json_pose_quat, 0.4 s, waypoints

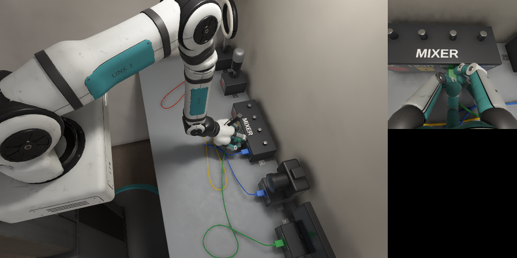R 576 150 51, 74 -3 -67, -55 -61 -57, 20, tips 0 16 125, 15 -3 145, 9 14 145, 13 -17 90, -14 -5 143. Base. Camera 291 -268 936, 11 49 -87, 97 -23 0
{"arm": {"position": [0.576, 0.150, 0.051], "rotation": [0.166, -0.817, 0.410, -0.369], "gripper": 0.020, "thumb": [0.000, 0.016, 0.125], "index": [0.015, -0.003, 0.145], "middle": [0.009, 0.014, 0.145], "ring": [0.013, -0.017, 0.090], "little": [-0.014, -0.005, 0.143]}, "base": [0.000, 0.000, 0.000]}

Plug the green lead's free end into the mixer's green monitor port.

{"arm": {"position": [0.580, 0.151, 0.051], "rotation": [0.169, -0.816, 0.410, -0.371], "gripper": 0.025, "thumb": [0.000, 0.019, 0.121], "index": [0.025, -0.007, 0.146], "middle": [0.016, 0.022, 0.144], "ring": [0.013, -0.017, 0.093], "little": [-0.024, -0.008, 0.142]}}
